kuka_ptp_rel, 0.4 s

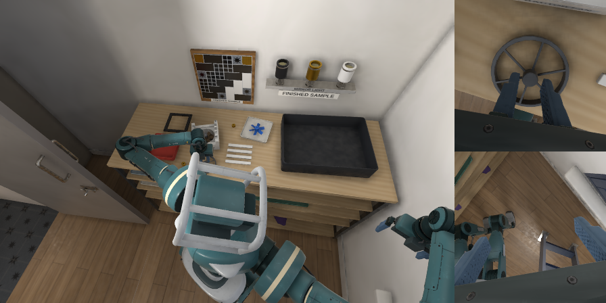R joints -2 117 18 98 119 -100 16, 362 -441 283, 0 0 -100, 0 -100 0, 110. L joints 75 101 -83 138 -94 82 -102, 261 373 46, 0 0 -100, 66 -75 0, 28. Torso joints 367. Base. Camera -67 -175 1055, 37 41 -84, 66 -75 -7

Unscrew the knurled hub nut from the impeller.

L: PTP_REL {A1 1.43, A2 -5.64, A3 5.28, A4 -16.94, A5 3.87, A6 5.92, A7 -31.64}
L: GRIP(36.3)
